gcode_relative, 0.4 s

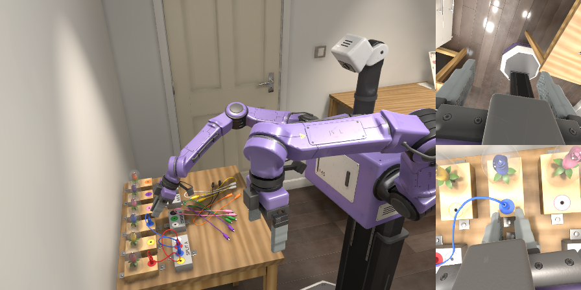R 709 -296 82, 54 -4 -84, -6 -100 1, 21. L 532 249 381, 0 0 -100, 0 -100 0, 94. Base. Camera 798 718 882, -30 -83 -47, -93 36 -6

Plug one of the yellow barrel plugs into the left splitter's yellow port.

T1 G91 G1 X-35.2 Y-15.9 Z24.2 A-0.3 B9.3 C25.8 S33.9
